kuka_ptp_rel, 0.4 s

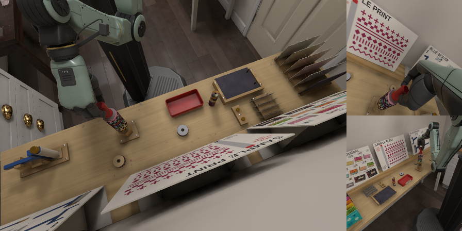R joints 98 17 126 16 -108 -16, 82 -501 276, 0 0 -100, 31 -95 0, 11, tips 16 34 149, 23 74 150, 8 53 85, -13 49 76. Torso joints 701. Base. Camera 359 -653 740, -12 34 -93, 97 22 -4

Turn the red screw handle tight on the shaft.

GRIP(18.3)
SET_thumb({thumb_x -3.7, thumb_y -14.2, thumb_z 2.1})
SET_index({index_x -0.3, index_y 14.0, index_z 2.7})
